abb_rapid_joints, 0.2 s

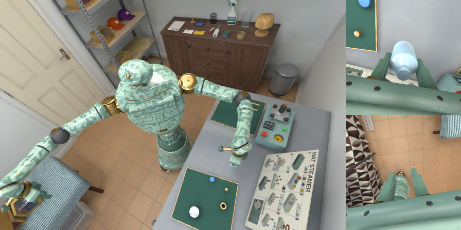R joints 114 64 -95 41 -140 130 -35, 460 -644 277, 0 0 -100, -57 -82 0, 32. L joints 74 60 -64 95 121 -120 126, 484 374 139, 0 0 -100, -81 59 0, 50. Torso joints 370. Base. Camera 740 151 1072, -58 -5 -81, 19 96 -19
T_ROB_R: MoveAbsJ [113.7,63.5,-95.0,41.4,-140.2,129.8,-34.9], vmax, fine, tool0;
T_ROB_R: g_MoveTo 31.8;
T_ROB_L: MoveAbsJ [73.6,60.2,-64.3,94.8,120.5,-120.0,126.0], vmax, fine, tool0;
T_ROB_L: g_MoveTo 49.7;
Set_torso [370.3];
Set_base [0.0,0.0,0.0];

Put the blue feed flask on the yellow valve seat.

T_ROB_L: MoveAbsJ [73.8,65.3,-64.2,92.7,122.0,-119.3,128.5], vmax, fine, tool0;
T_ROB_L: g_MoveTo 47.0;
